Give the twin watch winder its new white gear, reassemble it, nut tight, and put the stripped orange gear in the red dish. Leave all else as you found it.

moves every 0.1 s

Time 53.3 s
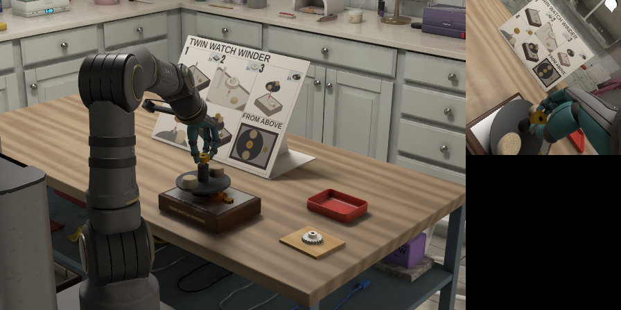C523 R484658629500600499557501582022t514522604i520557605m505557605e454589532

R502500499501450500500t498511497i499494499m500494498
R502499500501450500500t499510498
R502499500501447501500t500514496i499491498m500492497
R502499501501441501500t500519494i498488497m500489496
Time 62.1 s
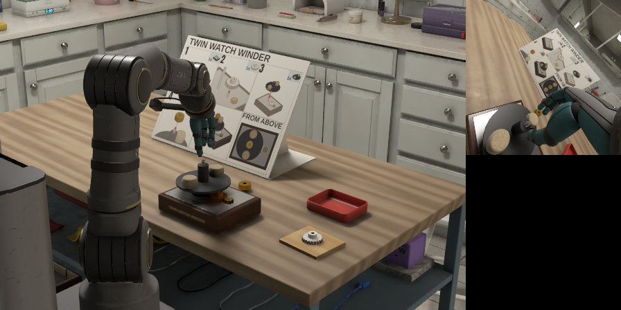C523 R484652628501600503531497595038t512514605i520564606m506564605e456588528

R500510501
hold
R500503500500501500500
hold
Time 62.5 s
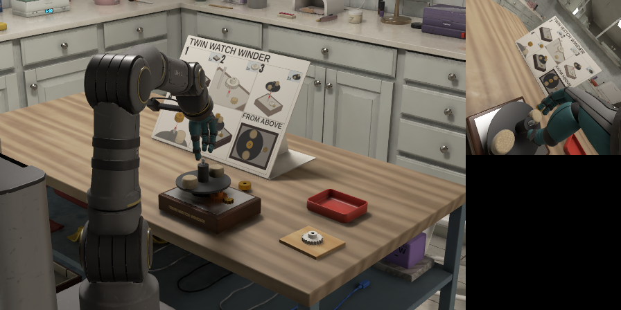C523 R484655629500600500538500593038t512514605i520564606m506564605e456589530

hold
hold
R502510500t500503500i500497500m500498500
R502520500t501509499i499496499m499496499
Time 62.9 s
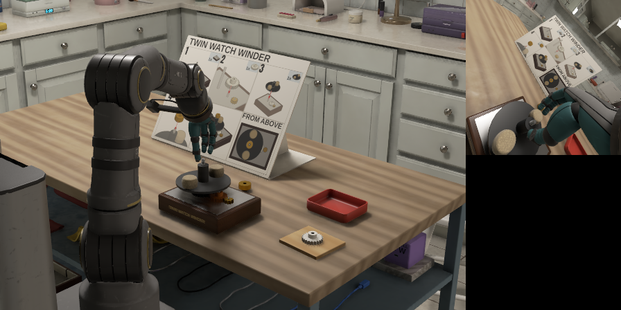C523 R484656629500600500538500593035t512515605i520563606m506563605e456589530

R501525499t500503500i500498500m500498500
R501521499i500499500m500499500
R501513499
R501506500
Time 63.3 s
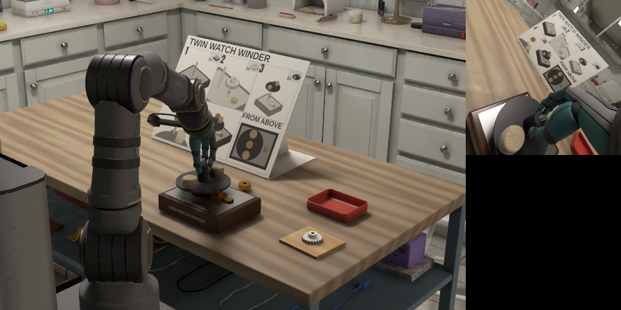C523 R484663629500600500538500593031t513518605i520561605m506561605e456589532

Rt500499500
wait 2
Rt500503500i500497500m500497500
Rt500505500i500495500m500495500
Ri500495500m500495500
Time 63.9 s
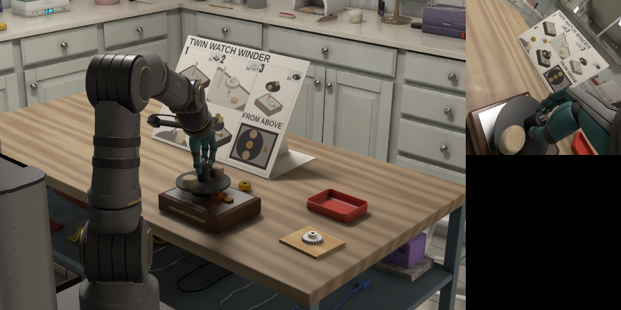C523 R484663629500600500538500593027t513520605i520559605m506559605e456589533

Rt500505500i500495500m500495500
Rt500504500i500495500m500495500
Rt500504500i500495500m500495500
Rt500501500i500499500m500499500
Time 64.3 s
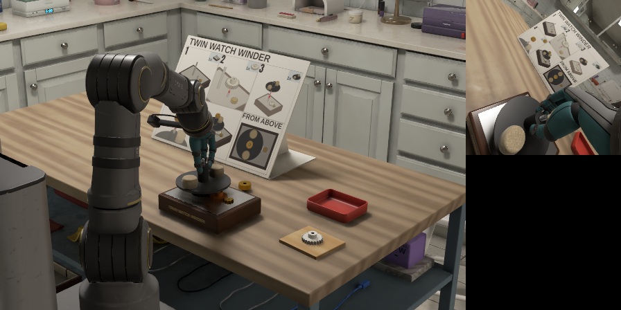C523 R484663629500600500538500593019t513523605i520554606m506555606e456589533

Rt501508498i499497499m500496498
Rt502516495i499493498m499493497
Rt502521493i498490497m499491496
R501499500m499491496
R501494500t502520493i498489497m500489496
R501486500i499489496
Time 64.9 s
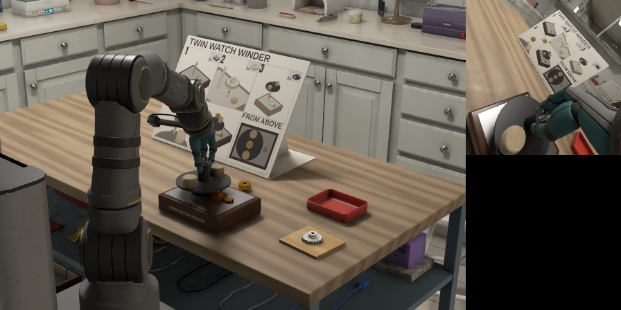C523 R484663629500600500538500593016t513525604i520553606m505554605e456589533

R501475500m500490496
R500465500
R501456499
R501452499
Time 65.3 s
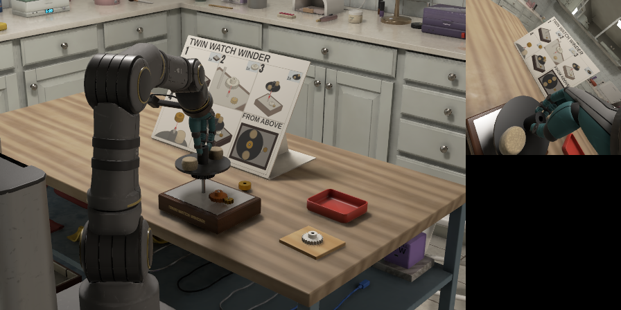C523 R484651629500600500538500593016t513524604i521552605m505553605e456589530

R501455499
R500463500
R500476500
hold
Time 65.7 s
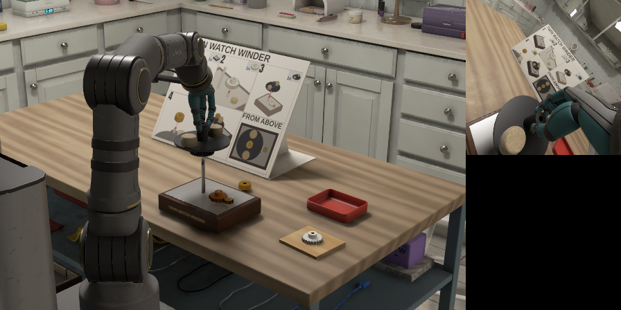C523 R484639629500600500538500593016t513525604i521552605m505553605e456588528

hold
hold
hold
R492496509
R482493520
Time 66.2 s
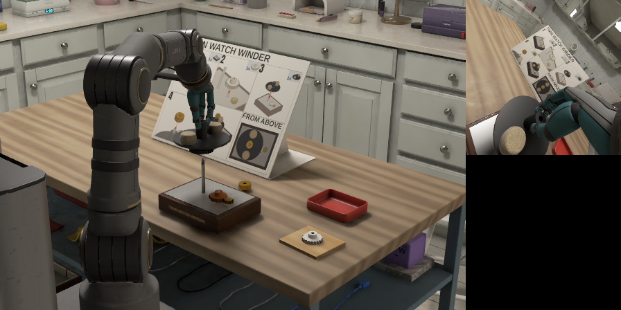C523 R483638630500600500538500593016t513525604i521552605m505553605e456588528

R471490532500501500500
R464491539
R459495544
R457502545500501500500
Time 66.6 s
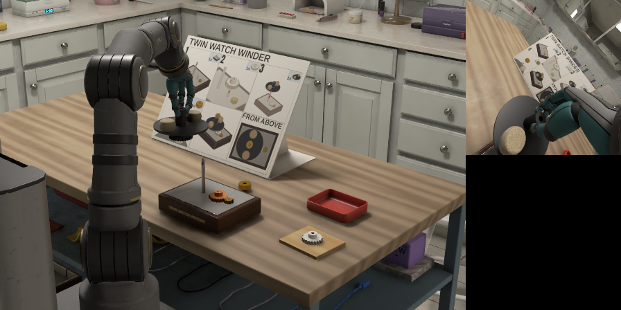C523 R470636643500600500539500592016t513525604i521552605m505553605e454591538

R460518542
R465533537501501500500e484518535
R472547530501501500500
R477554525
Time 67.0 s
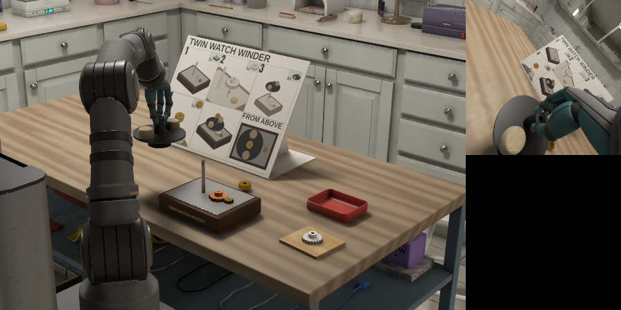C523 R458648656500600499540500592016t513525604i521552605m505553605e449597551

R482557520
R485557516
R489551512
R493543508
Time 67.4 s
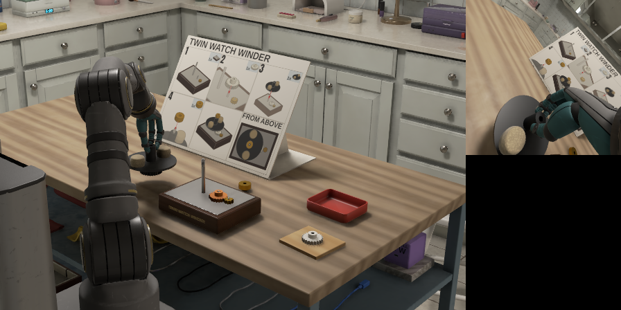C523 R453665661501600500540500592016t513525604i521552605m505553605e445603559

R497531504
R499521501
R500511499500501501500
hold
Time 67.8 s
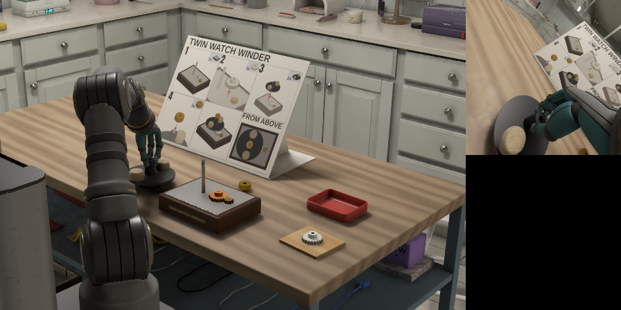C523 R452674662500600500541500591016t513525604i521552605m505553605e444605561

hold
R501500499500500500500
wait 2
Rt501511497i498495498m500495498
Rt500499500i500499500m500499500
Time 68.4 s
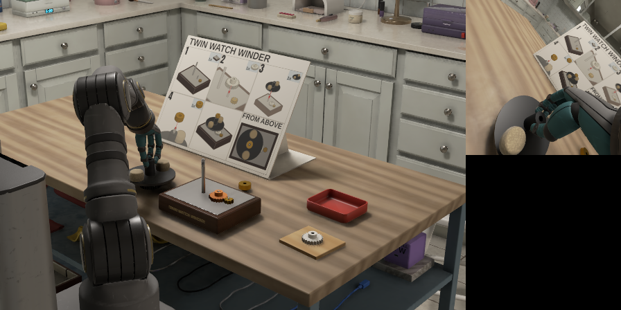C523 R452674662500600500541500591017t513524604i521553605m505554605e444605561

Ri500501500m500501500
Rt500499500i500501500m500502500
Rt500499500i500502500m500502500
Rt500498500i500503500m500503500
R501499500t500494500i500507500m500506500
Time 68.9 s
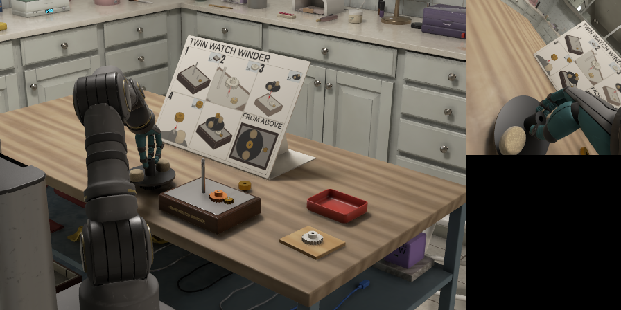C523 R452674662500600500541500591023t513521605i521556605m505557606e444605561

hold
Rt500497500i499504500
hold
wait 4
R501492498
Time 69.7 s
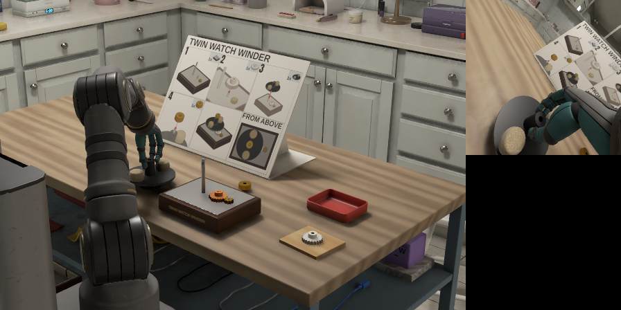C523 R452674662500600500541500591032t512517605i520561605m506561606e444605562

R501481496
R502472485503500500500
R503471468509499499500
R506474452514498499500
